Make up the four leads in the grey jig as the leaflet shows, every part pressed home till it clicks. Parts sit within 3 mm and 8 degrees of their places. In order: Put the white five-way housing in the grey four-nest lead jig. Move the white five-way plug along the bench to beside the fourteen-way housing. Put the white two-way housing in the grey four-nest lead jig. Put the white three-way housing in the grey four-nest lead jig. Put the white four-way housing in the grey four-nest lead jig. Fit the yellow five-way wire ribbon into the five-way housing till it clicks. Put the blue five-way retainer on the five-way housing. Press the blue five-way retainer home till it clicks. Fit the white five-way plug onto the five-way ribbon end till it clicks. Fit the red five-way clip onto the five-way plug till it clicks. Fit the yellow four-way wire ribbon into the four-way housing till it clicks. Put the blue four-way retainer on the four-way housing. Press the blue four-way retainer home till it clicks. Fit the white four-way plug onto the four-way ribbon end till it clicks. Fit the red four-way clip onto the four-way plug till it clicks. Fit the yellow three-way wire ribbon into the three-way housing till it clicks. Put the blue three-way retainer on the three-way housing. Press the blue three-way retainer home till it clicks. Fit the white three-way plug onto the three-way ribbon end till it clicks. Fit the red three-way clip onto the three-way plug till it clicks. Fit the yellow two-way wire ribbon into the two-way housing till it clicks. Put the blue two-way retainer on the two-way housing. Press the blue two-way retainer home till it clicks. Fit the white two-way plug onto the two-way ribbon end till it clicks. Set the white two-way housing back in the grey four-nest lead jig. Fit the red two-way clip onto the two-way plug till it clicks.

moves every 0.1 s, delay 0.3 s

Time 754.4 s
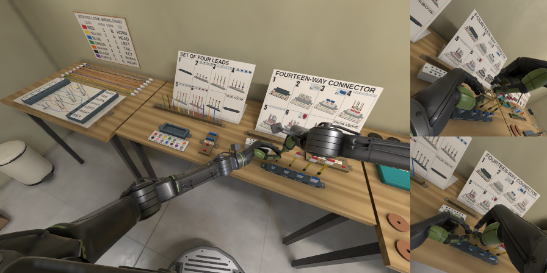C549 R570616342495599513540490591000t516538625i517556626m507544565r490542558l478541552e623550268 L568629344596506474474500404007t515465624i524444625m507442625r490460564l479461558e455611292 E506549

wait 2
L500499498
L501499498500501500500
L501499498
L500498498
hold
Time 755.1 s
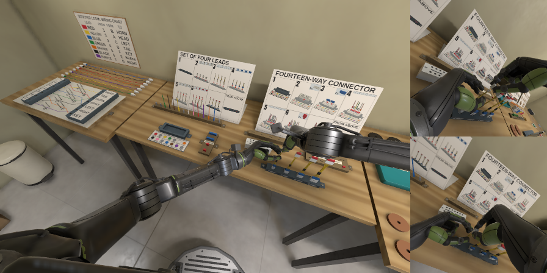C549 R570616341495599513540490591000t516538625i517556626m507544565r490542558l478541552e623550268 L569629344596506474473500404014t515467624i524439626m507438626r490460566l478461559e455611292 E506549

hold
L499499499500500499500
hold
hold
hold
R499498500499502500500 Lt500496501i500506500m500506500
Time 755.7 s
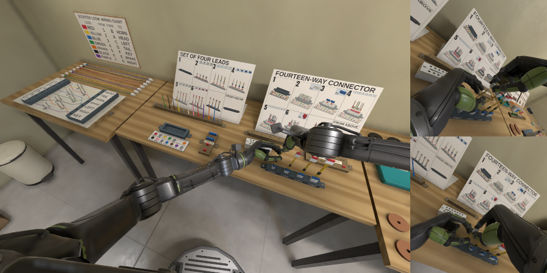C549 R570616342495599513540490591000t516538625i517556626m507544565r490542558l478541552e623550268 L569629343596506473473500404014t515467624i524439626m507438626r490460566l478461559e455611292 E506549

R499498500499505500500
R498499500499505500500 Lt500495500i500507499m500506499
R498499499499504500500 Lt500494499i500507499m500506499
Lt500494500m500505500
Lt500497500
